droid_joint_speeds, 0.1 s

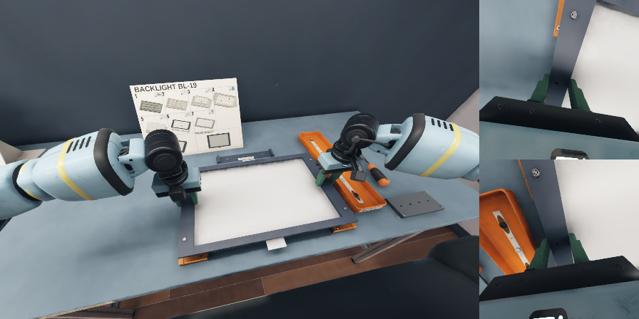R joints 103 68 -86 110 -96 84 41, 457 -361 59, 2 2 -100, -1 100 2, 38. L joints 107 30 -89 106 82 -88 77, 460 98 63, 2 -1 -100, 1 -100 1, 38. Torso joints 432. Base. Head -10 45. Camera 178 -13 495, 70 -13 -70, -18 -98 0

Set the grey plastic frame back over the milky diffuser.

[0.02, 0.00, 0.02, 0.01, 0.02, 0.03, 0.01, 1.00, 0.03, -0.02, 0.02, 0.01, 0.02, -0.03, 0.03, 1.00, -0.003, 0.000, 0.000, 0.00, 0.00, 0.00]
